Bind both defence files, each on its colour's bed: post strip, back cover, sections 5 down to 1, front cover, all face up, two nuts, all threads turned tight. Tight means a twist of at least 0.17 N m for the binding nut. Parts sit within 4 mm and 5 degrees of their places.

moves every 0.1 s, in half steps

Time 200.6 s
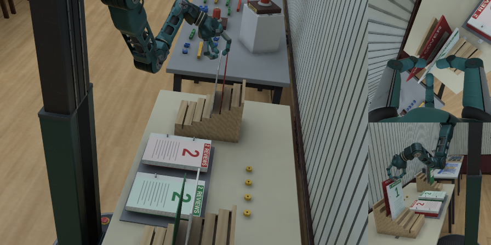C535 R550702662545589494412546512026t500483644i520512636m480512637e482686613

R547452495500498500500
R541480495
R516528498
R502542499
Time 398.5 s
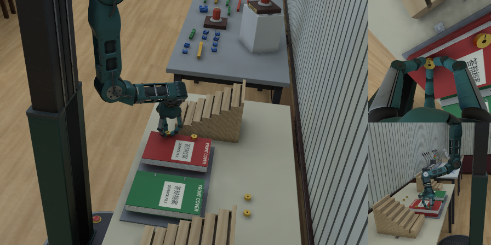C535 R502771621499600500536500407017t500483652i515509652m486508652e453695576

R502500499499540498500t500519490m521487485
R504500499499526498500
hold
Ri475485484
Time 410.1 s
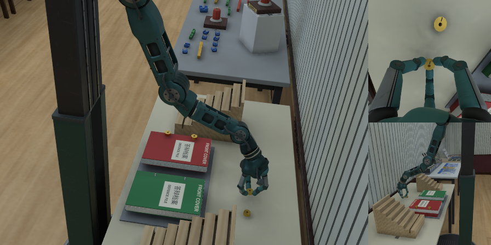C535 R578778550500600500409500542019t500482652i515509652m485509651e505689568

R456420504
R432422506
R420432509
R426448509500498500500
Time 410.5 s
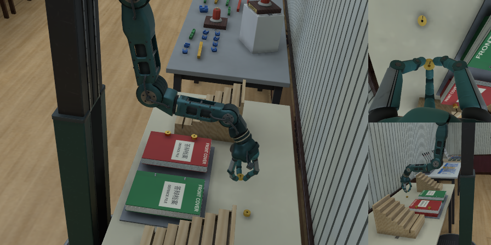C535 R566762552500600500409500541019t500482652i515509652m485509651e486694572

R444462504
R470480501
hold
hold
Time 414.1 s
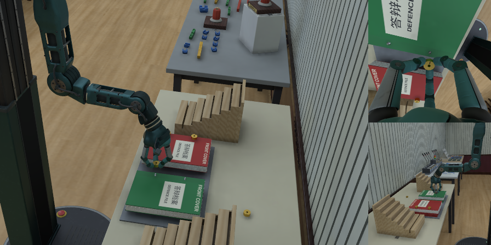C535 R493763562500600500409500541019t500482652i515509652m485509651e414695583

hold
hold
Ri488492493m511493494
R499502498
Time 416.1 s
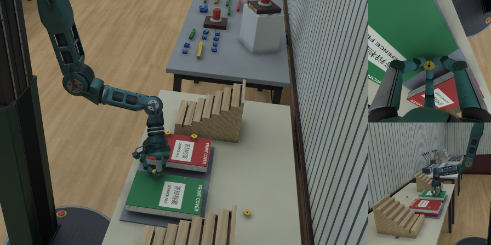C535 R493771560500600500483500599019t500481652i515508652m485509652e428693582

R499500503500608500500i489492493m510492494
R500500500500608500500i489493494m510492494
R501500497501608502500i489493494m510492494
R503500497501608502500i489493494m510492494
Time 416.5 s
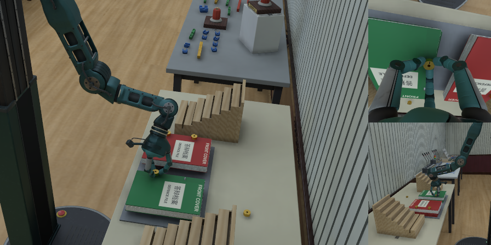C535 R494771560500600500557500582018t500481652i515508651m485509652e443689580

R504502499500608500500i489492494m510492494
R504502499500608500500i489492494m510492494
R504502499500608500500t500510496i489492494m510492494
R502502499500608500500i489492494m510492494
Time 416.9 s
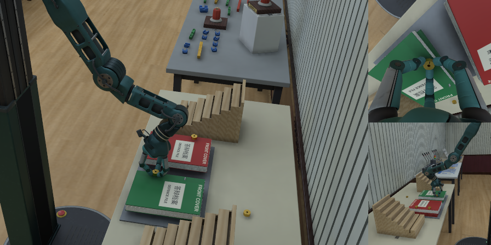C535 R494771560500600500598500517018t500481652i514508651m485508651e454682574

R502502499500608500500i489492494m509492494
R502502499502608499500i489492494m509492495
R501502497502608499500i490492494m510492494
R501502497499606498500i490492494m510492494
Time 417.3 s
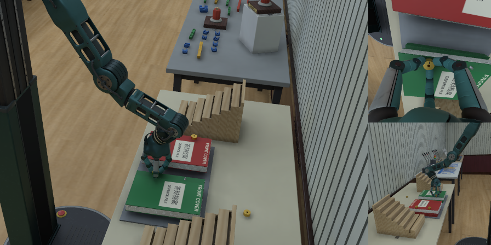C535 R494771559499600500582501443018t500481652i514508651m485509651e454681568

R501502497499608498500i490492494m510491494
R499504498499608498500i490492494m509491494
R499504498499608498500i490492494m509491494
R499502498499608498500i490492494m509491494
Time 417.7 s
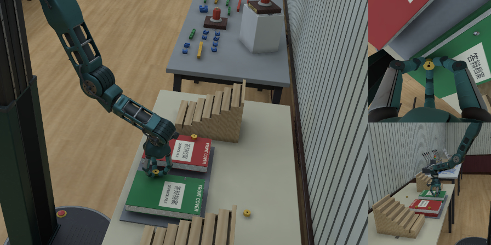C535 R494771559499600500518500402018t500481652i514508651m485509651e443687568

R499502498499608498500i490492494m509491494
R499504498497608499500i490492494m509491494
R500504500497608499500i490492494m509491494
R499502498497608499500i490492494m509491494
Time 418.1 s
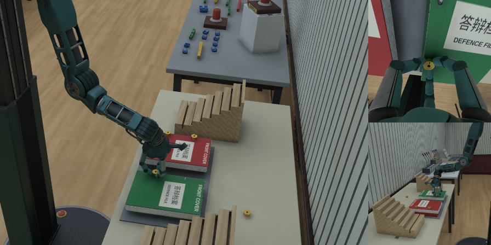C535 R494771559499600500444499417018t500481652i514508651m485509651e429692573

R499502498497608499500i490492494m509491494
R499504498497608499500i490492494m509491494
R498504501497600499500i490492494m509491494
R498502501497588499500i490492494m509491494
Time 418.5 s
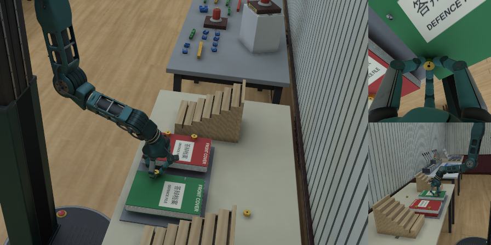C535 R493771559499600501402499479018t500481652i514508651m485509651e419694580

R498502501497578499500i490492494m509491494
R500502500497552499500i490492495m509491495
R500502500497522499500i491492494m509491495
Rt500511495i490492494m509491495
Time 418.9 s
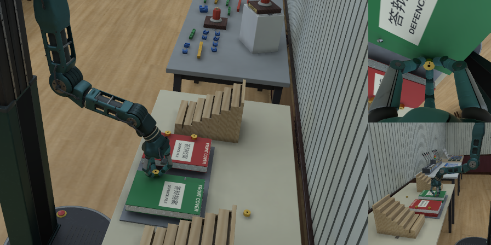C535 R493771559500600501402500518018t500481652i515508651m485509651e416694582

Ri490492494m509491494
Rt500509496i492493495m508492495
R502502499499494503500t500504498i497497498m503497498
R503500501499484503500t500499500i501500500m499500500
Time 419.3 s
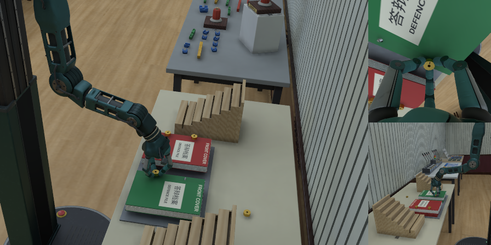C535 R493771559499600500401499515019t500481652i515509651m485509651e416694582

R502498499500466500500
R502494499500444500500t500498500i501501500m499501500
R502494499500424500500t500498500i501501500m498501500
R502496499500408500500t500497500i502501500m497502500
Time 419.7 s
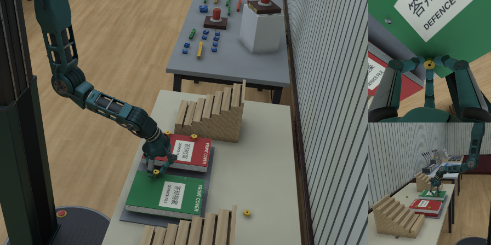C535 R493770559499600500404499472024t500479652i517510652m483510651e418694580

R502500499500396500500t500497500
R502500499502386499500i503502500
R501500497502380499500m498501500
R501500497500378500500
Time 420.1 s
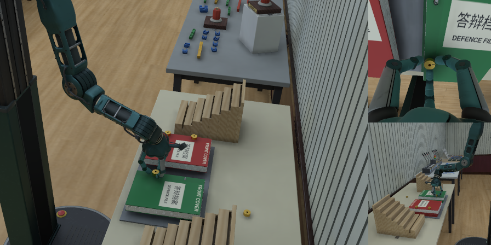C535 R494770559500600500456500410030t500476652i520512652m480511651e429692574

R502500499500376500500i502501501m498501501
R500500500501376502500
R500498500501378502500t500499501
R500498500501378502500t500499500
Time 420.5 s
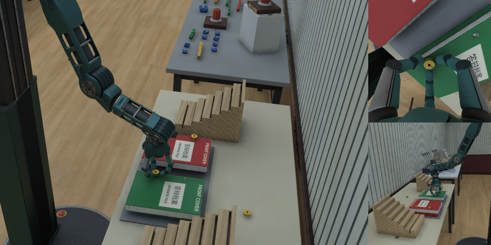C535 R494770559500600500542500409033t500475652i521512653m479512652e444687568

R501500502501378502500
R501500502501378502500
R501500502500378500500
R501500502500378500500
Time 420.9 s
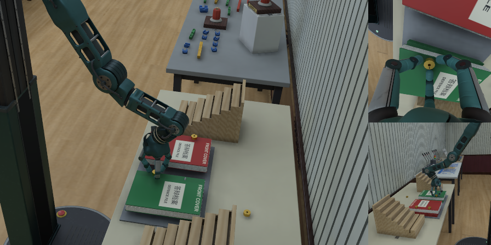C535 R494770559500600500597500475033t500475652i521512653m479512652e454682570

R501500502500378500500
R500498500500378500500
R498500501498378501500
R498500501498378501500
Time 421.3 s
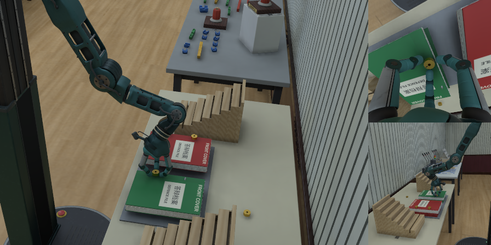C535 R494770559500600500581500559033t500475652i521512653m479512652e450685577

R498500501500378500500
R498500501500378500500
R498500501500378500500
R498500501500378500500
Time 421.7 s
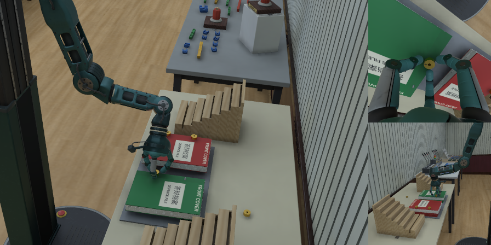C535 R494770560499600500505500600033t500475652i521512653m479512652e435691581

R497500499501378497500
R497502499501382497500
R500502500501390497500
R500502500499404498500
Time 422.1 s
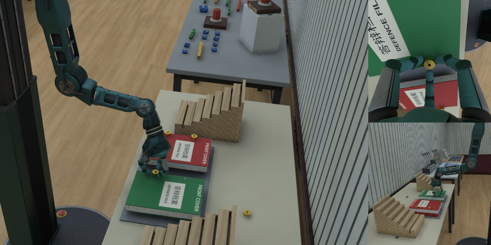C535 R494770560499600500430499571033t500475652i521512653m479512652e420694582

R499502498500416500500
R499502498500430500500
R501500497499458498500
hold
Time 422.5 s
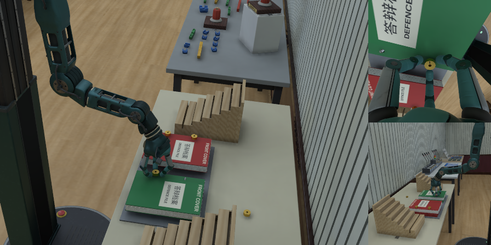C535 R494770559500600499407500537033t500475652i521512653m479512652e416694582

hold
hold
R500500500500508500500t500503500i496498500m503498500
R500500500500520500500t500504500i495497500m504498500
R501500502501538502500m504498500
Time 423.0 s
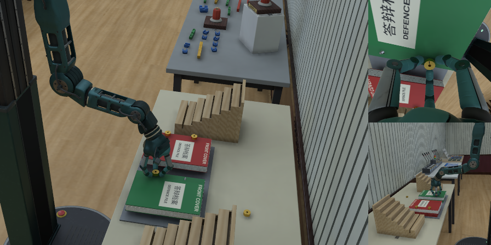C535 R494770559500600500410500543028t500477652i519511653m480511652e416694582

R500500500501558502500t500504501m503498500
R500500500500580500500t500503499i495497498m504498498
R500500500499594498500t500509496i488493494m512493494
R503500501499606498500t500514493i481489489m518489490
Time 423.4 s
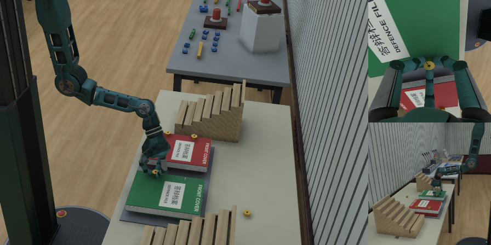C535 R493771559499600500444499583020t500481652i515509652m484509652e421694582

R504500500500616500500t500512495i485491492m516491492
R504498499500622500500i486492493m514492493
R504498499498622501500t500510495i487493493m513492493
R504500499501622502500t500509496i488493494m512493494
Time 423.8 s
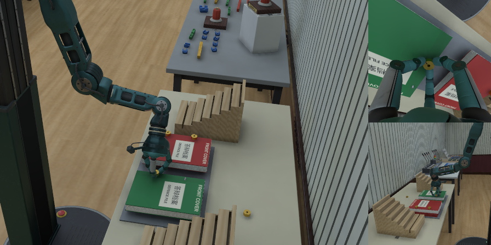C535 R493771560500600500526500597018t500481652i514508652m485509651e436691581

R502500499501624502500t500508497i490494495m510494495
R501498497500624500500i491494495m509494495
R501500497500622500500t500507497
R500500500502624499500i492495496m508494496
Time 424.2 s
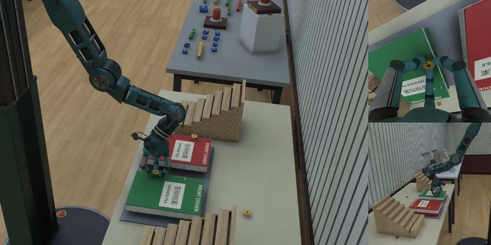C535 R494771559500600499591500542019t500481652i514508652m485509652e451684577

R500500500503624501500t500506497i493495496m507495496
R499500498503624501500i493496497m507495497
R499500498502624499500t500505498i494496497m506495497
R498500501501624497500t500506498i493495497m507495497
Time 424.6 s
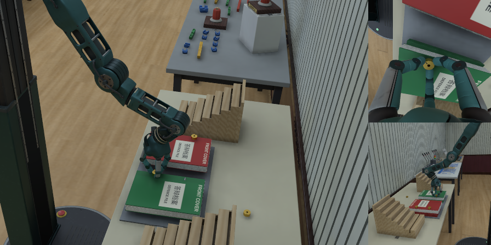C535 R494771559499600499590500456019t500481652i514508652m485509652e455681569

R498500501501624497500i493495496m507495496
R498500501501624497500i493495496m507495496
R498500501501624497500t500505498i494495497m506495497
R499500503501624497500i494496497m505495497
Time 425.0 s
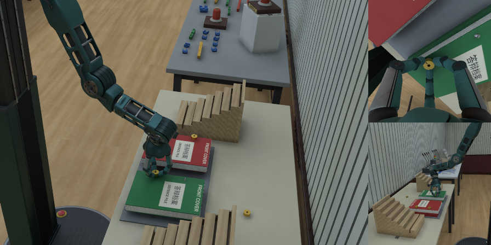C535 R494771559498600498523499403019t500481652i515508652m485509652e444687568

R499500503501626497500i495496497m505495497
R499500503500626496500t500504498i495496497m505495497
R501500502500624496500i495496497m504495497
R501500502500622496500i495496498m504495498
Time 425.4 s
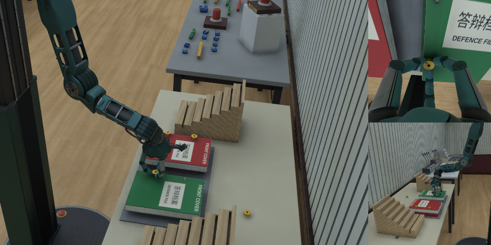C535 R493771559498600499439498421019t500480652i515508652m485509652e428692574

R501500504499618496500t500506498i494495497m505495497
R501500504499608496500t500508497i492494496m508493496
R503500503499594496500i492493496m508493496
R503500501499586496500t500507497i492493496m508493496
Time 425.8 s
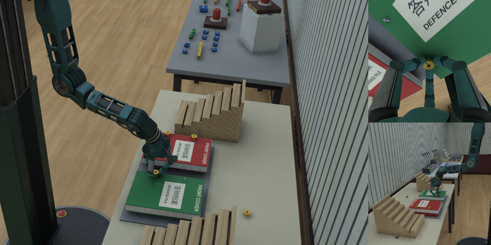C535 R493771559498600500401498486019t500481652i515508652m485509652e418694580

R503498501499570496500t500506497i493494496m506494496
R504498500499538496500t500505498i494494497m506494497
Ri495495497m505494497
Rt500506498i495495497m505494497
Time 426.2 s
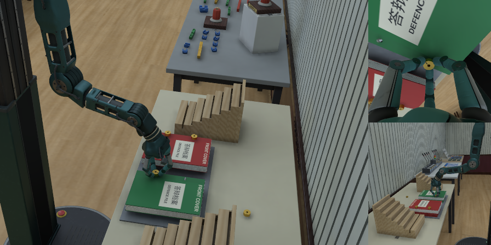C535 R493771559499600500401499517019t500481652i514508652m485509652e416694582

Ri495495497m505494497
R504500500502498499500t500503499i497497498m503496498
R503498501502490499500t500501500i499499500m501499500
R502498499500478500500t500499500i501500500m499500500
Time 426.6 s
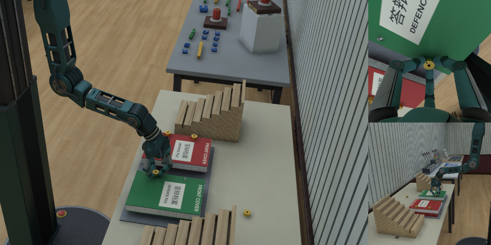C535 R493771559499600500401499512021t500480652i516509652m484509652e416694581

R502498499500456500500t500498500m499501500
R502498499500434500500t500498499i501501499m498501499
R502498499502416499500t500497500i502501500m498501500
R502498499502404499500t500496500i503502500m497502500
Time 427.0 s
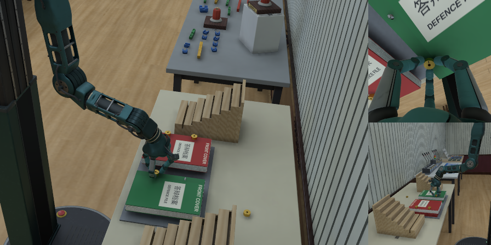C535 R494770559499600500407499463025t500477652i517510652m482510652e419694580

R502500499501390497500t500498500i503502500m497502500
R502500499499382498500t500499500i504502500m497502500
R502500499500378500500
R501500497501378502500
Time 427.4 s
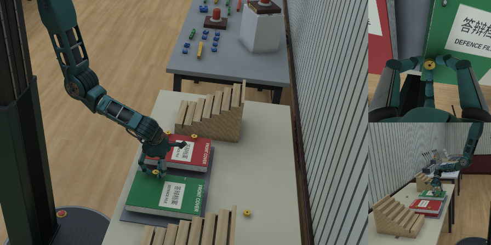C535 R494770559500600499466499406032t500476652i521512652m479512652e430692573

R499500498501378502500t500499500
R500500500501376502500
R501500502501378502500
R500498500501378502500
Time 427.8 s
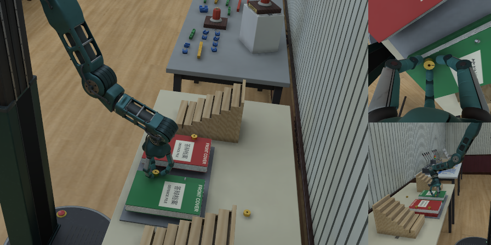C535 R494771559500600500552500414033t500475652i521512652m479512652e446686568

R500498500501378502500
R500500500500378500500
R501500502500378500500
R499500503500378500500
